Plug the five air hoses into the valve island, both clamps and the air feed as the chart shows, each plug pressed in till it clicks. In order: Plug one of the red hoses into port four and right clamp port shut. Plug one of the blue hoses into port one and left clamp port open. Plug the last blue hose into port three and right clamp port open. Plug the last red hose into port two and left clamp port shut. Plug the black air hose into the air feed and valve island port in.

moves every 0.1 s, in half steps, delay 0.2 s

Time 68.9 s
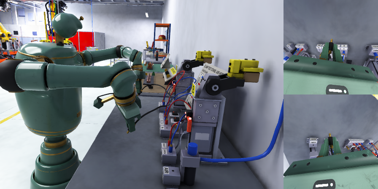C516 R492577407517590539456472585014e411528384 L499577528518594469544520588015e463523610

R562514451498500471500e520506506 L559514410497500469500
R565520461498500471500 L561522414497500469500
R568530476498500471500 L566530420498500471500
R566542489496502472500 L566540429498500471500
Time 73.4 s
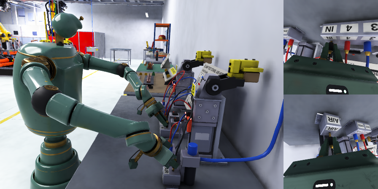C516 R529605401561571536449500586014e427547392 L534608489562570465549501587015e469550571

R498494501
hold
hold
hold
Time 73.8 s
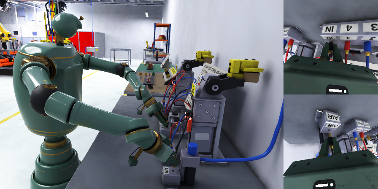C516 R529604401561571536449500586014e427546392 L534608489562570465549501587015e469550571

R501502502
R502506503
R502510503501500497500
R501512502
R500512500
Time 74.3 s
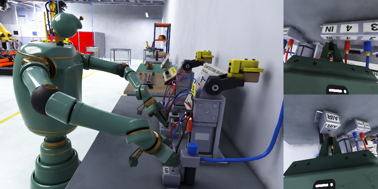C516 R530606401561570537448500586014e427547392 L534608489562570465549501587015e469550571

R500510500
R500510500
R500512500
hold
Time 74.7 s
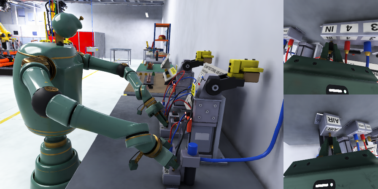C516 R530607401562569537448500586014e428549393 L534608489562570465549501587015e469550571

hold
R498504501
R498496501
R498486501
